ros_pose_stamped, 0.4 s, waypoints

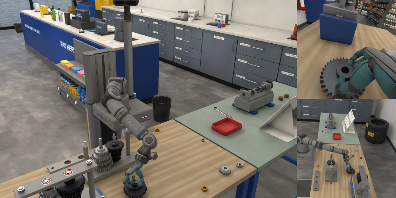R 627 -255 850, 50 -17 -85, -31 -95 0, 19, tips 14 17 92, 14 59 92, 6 38 53. Base. Camera 1465 -787 1733, -74 53 -41, 59 81 0
pose: {position: {x: 0.6270, y: -0.2547, z: 0.8501}, orientation: {x: 0.950, y: -0.151, z: 0.271, w: 0.044}}
gripper: {position: 0.0192}
thumb: {thumb_x: 0.0136, thumb_y: 0.0168, thumb_z: 0.0920}
index: {index_x: 0.0138, index_y: 0.0593, index_z: 0.0920}
middle: {middle_x: 0.0057, middle_y: 0.0379, middle_z: 0.0526}
base: {forward: 0.0000, left: 0.0000, turn_left: 0.000}

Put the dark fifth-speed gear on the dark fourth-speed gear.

pose: {position: {x: 0.6187, y: -0.2578, z: 1.0122}, orientation: {x: 0.961, y: 0.011, z: 0.275, w: -0.002}}
gripper: {position: 0.0041}
thumb: {thumb_x: 0.0163, thumb_y: 0.0390, thumb_z: 0.0813}
index: {index_x: 0.0180, index_y: 0.0383, index_z: 0.0799}
middle: {middle_x: 0.0057, middle_y: 0.0374, middle_z: 0.0529}
